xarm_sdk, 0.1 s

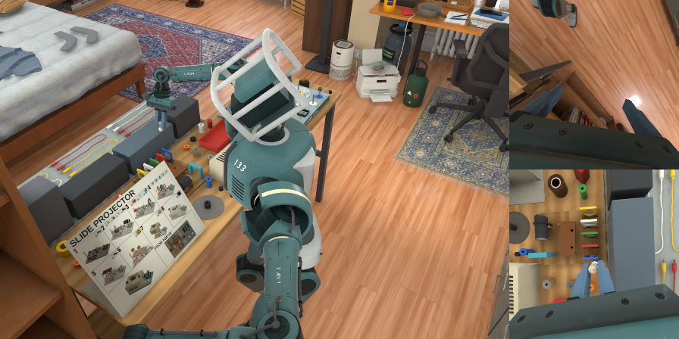R 383 -550 182, 18 29 -94, 86 -51 1, 15. L 390 468 150, 0 0 -100, 1 100 0, 110. Base. Camera 205 913 1201, -11 -74 -67, -99 15 -1
right.set_servo_cartesian([382.7, -549.7, 181.8, 179.6, -19.6, 59.6])
right.set_gripper_position(112)
left.set_servo_cartesian([390.4, 468.0, 149.7, -179.7, -0.1, 179.4])
left.set_gripper_position(850)
base.move(0.0, 0.0, 0.0)

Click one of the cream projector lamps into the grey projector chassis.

right.set_servo_cartesian([382.1, -550.2, 181.7, 179.6, -19.7, 59.7])
right.set_gripper_position(0)
left.set_servo_cartesian([389.9, 467.5, 150.5, -179.8, 0.0, 179.4])
base.move(-26.4, -33.6, -1.3)
